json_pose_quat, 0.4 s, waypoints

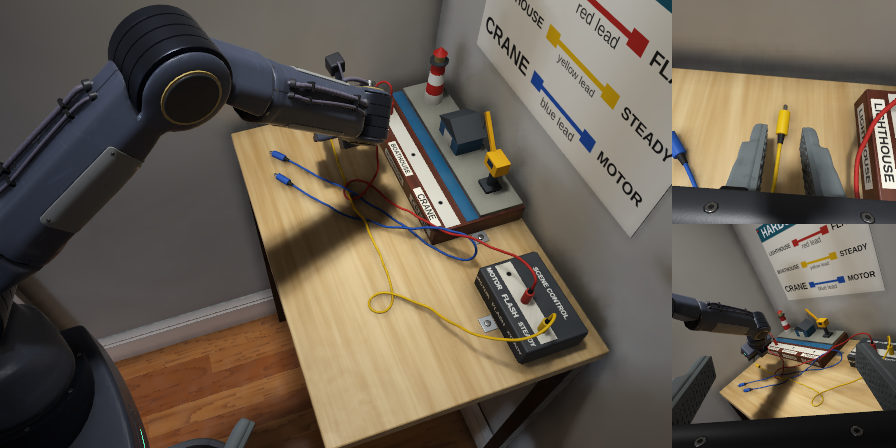R 366 -107 1135, 66 75 -7, 69 -64 -34, 110. L 585 492 866, 2 72 -70, 100 -3 0, 25. Camera 363 -184 1545, 18 55 -81, 94 -34 -2
{"right": {"position": [0.366, -0.107, 1.135], "rotation": [0.385, -0.708, -0.183, -0.563], "gripper": 0.110}, "left": {"position": [0.585, 0.492, 0.866], "rotation": [0.271, -0.661, -0.642, -0.279], "gripper": 0.025}}

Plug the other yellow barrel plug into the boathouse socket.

{"left": {"position": [0.586, 0.522, 0.831], "rotation": [0.260, -0.686, -0.615, -0.288]}}
